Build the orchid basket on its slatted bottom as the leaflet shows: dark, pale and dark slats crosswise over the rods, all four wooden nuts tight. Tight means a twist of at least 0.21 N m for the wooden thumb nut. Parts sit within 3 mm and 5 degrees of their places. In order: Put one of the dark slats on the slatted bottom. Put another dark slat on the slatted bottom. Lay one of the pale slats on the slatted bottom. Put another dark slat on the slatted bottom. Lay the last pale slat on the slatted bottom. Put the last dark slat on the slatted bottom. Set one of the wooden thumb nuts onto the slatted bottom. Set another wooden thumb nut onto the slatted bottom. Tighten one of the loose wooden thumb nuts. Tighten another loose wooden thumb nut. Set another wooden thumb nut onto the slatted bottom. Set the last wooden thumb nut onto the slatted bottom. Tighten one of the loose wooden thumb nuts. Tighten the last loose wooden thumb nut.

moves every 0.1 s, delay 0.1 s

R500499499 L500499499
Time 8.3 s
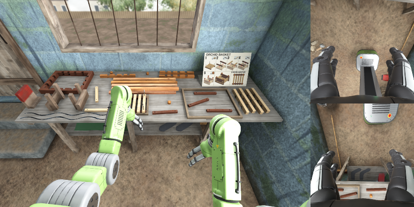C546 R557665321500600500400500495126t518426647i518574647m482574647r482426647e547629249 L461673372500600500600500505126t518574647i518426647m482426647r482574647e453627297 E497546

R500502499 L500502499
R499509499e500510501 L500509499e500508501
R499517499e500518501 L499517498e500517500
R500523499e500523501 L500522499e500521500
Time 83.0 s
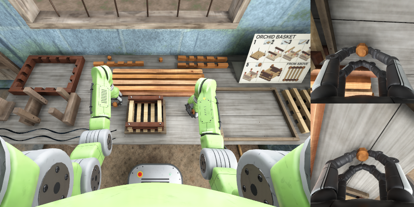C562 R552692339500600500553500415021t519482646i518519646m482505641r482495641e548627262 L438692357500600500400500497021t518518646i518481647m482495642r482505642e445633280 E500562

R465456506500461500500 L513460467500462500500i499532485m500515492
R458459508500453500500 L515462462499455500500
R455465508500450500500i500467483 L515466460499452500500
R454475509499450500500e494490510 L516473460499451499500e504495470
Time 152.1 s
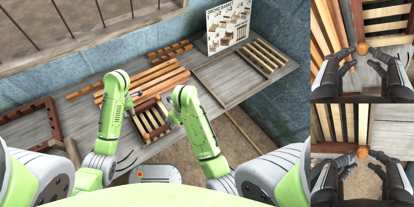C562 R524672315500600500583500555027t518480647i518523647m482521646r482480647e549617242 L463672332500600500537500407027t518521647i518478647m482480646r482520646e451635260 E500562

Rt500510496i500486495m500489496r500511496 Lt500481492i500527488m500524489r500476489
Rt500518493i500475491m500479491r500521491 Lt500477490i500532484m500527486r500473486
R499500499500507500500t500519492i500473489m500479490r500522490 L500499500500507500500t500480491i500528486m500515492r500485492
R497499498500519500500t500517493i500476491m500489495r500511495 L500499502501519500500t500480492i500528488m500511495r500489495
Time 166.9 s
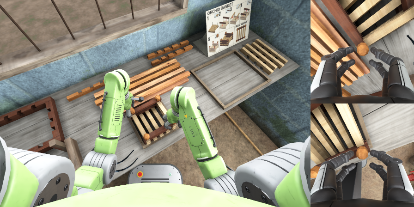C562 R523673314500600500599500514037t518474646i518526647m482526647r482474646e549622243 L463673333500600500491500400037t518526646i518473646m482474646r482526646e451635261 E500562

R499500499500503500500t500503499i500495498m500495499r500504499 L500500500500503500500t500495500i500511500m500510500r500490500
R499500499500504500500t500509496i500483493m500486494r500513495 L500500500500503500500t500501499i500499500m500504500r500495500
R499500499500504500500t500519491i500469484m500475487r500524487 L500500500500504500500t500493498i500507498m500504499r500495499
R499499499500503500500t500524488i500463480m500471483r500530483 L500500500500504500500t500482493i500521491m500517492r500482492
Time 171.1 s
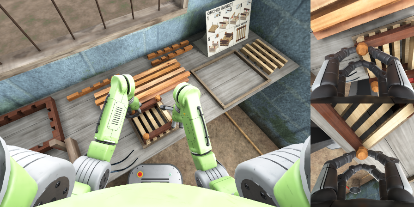C562 R526674318500600500517500599024t517480646i518519646m482505641r482494642e547639249 L468674329500600501598500519024t520519647i518480646m482494642r482505642e451619254 E500562

Rt501499499i500502499m500501499r500499499 L500499499t500501500i500499500m500499500r500502500
R500499499t500499500i500502499m500502500r500498500e501495498 Lt500502500i500498500m500498500r500502500e500501501
R501496500t500495500i500505499m500508501r500492501 L500496500t500505500i500495500m500492501r500508501
R505486503500499500500t500489500i500509500m500518503r500482503 L496486502500498500500t499511500i500489500m500482503r500519503
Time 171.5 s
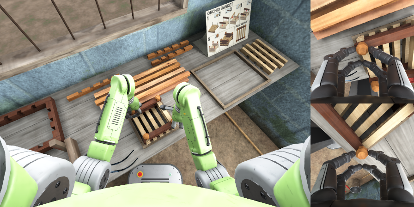C562 R526674318500600500517500599029t518477646i518522646m482507641r482492642e547639249 L468674329500600500598500518029t520522647i518477647m482492642r482508643e450619254 E500562

R511477508500498500500t501489500m500519504r500482504 L488477507500496500500t499508500i500492500m500481503r500519503
R525477522500495500500t501496500m500515503r500486503 L472477520500491500500t499504500i500496500m500486503r500514503
R538482535500492500500t500502501m500508502r500492502 L458482531500486500500m500492501r500508501
R543485541501492500500m500504501 L452486536499484500500i500501500m500496501
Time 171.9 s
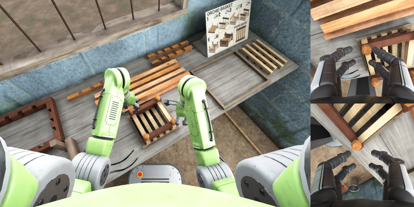C562 R532667324500600500513500599048t518466646i518530646m482526645r482474646e546632254 L462667334500600500597500525047t519531647i518468647m482473646r482527646e450617259 E500562

R542488540501492499500 L454488535500485500500
R533491530500493499500r500499500 L464491527500489501500
R521493518501496499500m500501500r500499500 L477494516500493501500
R511495507501498499500 L488496506501496501500
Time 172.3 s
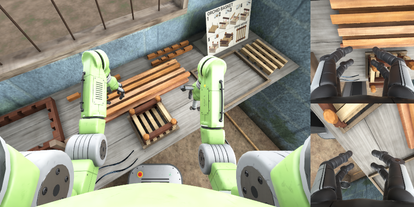C562 R549662339500600499501501600045t518469647i518531646m482530646r482470647e548626266 L444662347501600499589500545046t519531647i518469647m482470647r482530646e447613271 E500562

hold
R500499499501500500500
hold
R500500500
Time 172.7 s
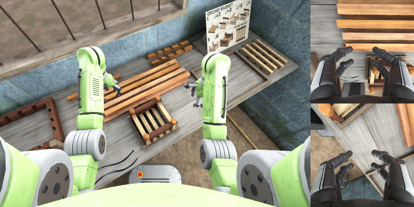C562 R552661341500600500500500600045t518469647i518531646m482531646r482469647e549625269 L440661350500600500588500548046t519531647i518469647m482470647r482531646e446612274 E500562

hold
hold
hold
hold
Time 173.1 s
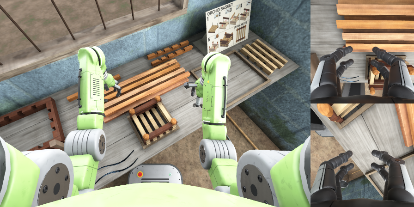C562 R552661341500600500500500600045t518469647i518531646m482531646r482469647e549626269 L440661349500600499588500548046t519531647i518469647m482470647r482531646e447612274 E500562

hold
L500499499
hold
hold
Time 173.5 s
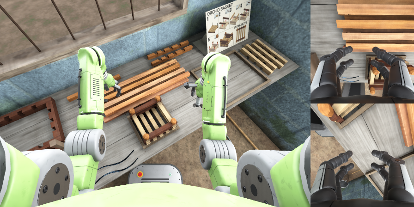C562 R552661341500600500500500600045t518469647i518531646m482531646r482469647e549626269 L440661350500600500588500548046t519531647i518469647m482470647r482531646e447612274 E500562

hold
hold
hold
hold
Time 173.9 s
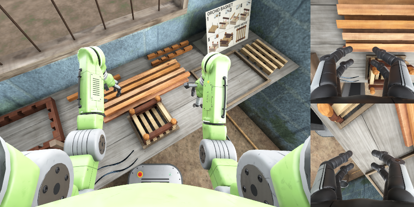C562 R552661341500600500500500600045t518469647i518531646m482531646r482469647e549626269 L440661349500600500588500548046t519531647i518469647m482470647r482531646e447612274 E500562

hold
hold
hold
hold
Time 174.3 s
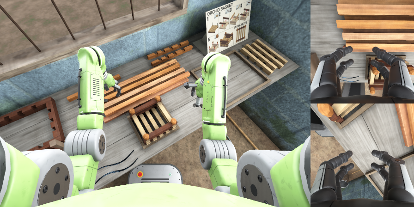C562 R552661341500600500500500600045t518469647i518531646m482531646r482469647e549626269 L440661350500600500588500548046t519531647i518469647m482470647r482531646e447612274 E500562

done
